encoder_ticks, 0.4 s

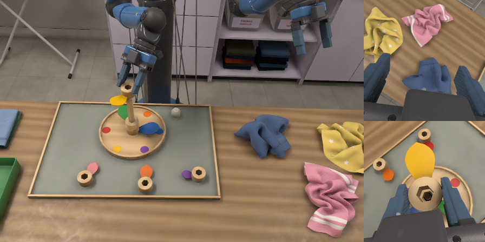R joints -5 -13 129 -37 -92 52, 420 -319 251, 38 -56 -73, -83 -56 0, 47. L joints 1 19 122 0 -98 0, 613 220 395, 68 0 -73, 0 -100 0, 94. Torso joints 845. Base. Camera 1117 -499 927, -56 31 -76, 43 90 6
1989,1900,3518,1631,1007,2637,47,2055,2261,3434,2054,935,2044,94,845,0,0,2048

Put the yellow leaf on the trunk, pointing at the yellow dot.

1989,1886,3478,1632,1048,2669,37,2055,2261,3434,2053,935,2043,94,845,0,0,2048
